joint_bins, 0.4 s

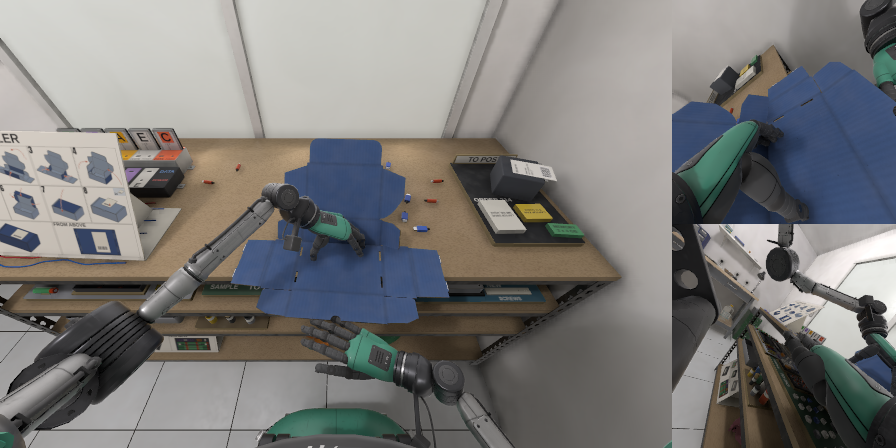R joints -25 22 -19 111 91 -42 -93, 264 1 747, 21 57 -80, 29 74 61, 30, tips 56 104 74, 26 143 97, 4 153 101, -17 145 97, -40 123 85. L joints 41 20 -44 86 65 -72 -45, 481 -2 835, 1 -3 -100, -13 99 -3, 96, tips 15 12 122, 21 -106 124, 4 -107 125, -12 -107 122, -28 -104 102. Torso joints 280. Base. Head 0 42. Camera 119 1 1335, 68 0 -73, 0 -100 0

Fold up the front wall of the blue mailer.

151 146 123 173 32 111 255 79 128 128 128 128 128 128 128 128 128 128 128 128 128 128 128 128 128 128 128 129 128 127 234 128 128 128 128 128 128 128 128 127 128 128 128 128 128 128 128 128 128 128 128 128
